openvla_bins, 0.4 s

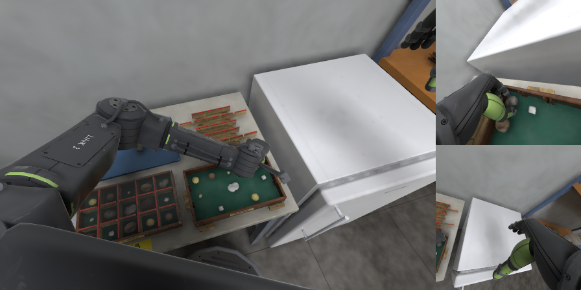R 344 -142 355, 0 56 83, 20 -81 55, 96, tips 15 -12 123, 21 106 124, 4 106 125, -13 107 122, -28 104 102. L 139 59 724, 5 48 88, -48 78 -40, 11, tips 15 -27 125, 15 -62 127, 6 -44 70, -10 -41 62, -21 -39 57. Base. Head 12 56. Camera 659, 0 -56 -83

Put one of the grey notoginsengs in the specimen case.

128 128 128 128 128 128 255 128 128 128 128 128 128 128 128 128 128 128 128 128 128 128 128 121 118 128 128 128 45 128 132 127 127 123 127 128 128 128 128 128 128 128 128 128 128 128 128 128 128
